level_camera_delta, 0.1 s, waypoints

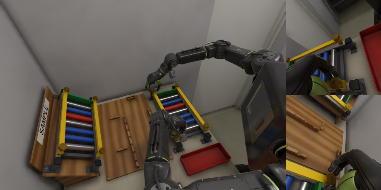R 27 683 743, 0 100 1, -99 0 -10, 28, tips 15 25 125, 24 68 125, 6 68 126, -10 41 59, -22 41 54. L 123 687 422, 0 100 -1, -77 -1 -64, 28, tips 15 -25 124, 23 -69 126, 6 -68 125, -10 -41 59, -22 -40 53. Base. Camera 782, -5 70 72, 100 6 0

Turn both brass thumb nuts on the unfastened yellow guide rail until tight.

R499501500500480500501t500501500i501499500r500499504l501499503 L501499501501479500500t500500500i501501500m500499500r500500502l500500502 B499500500
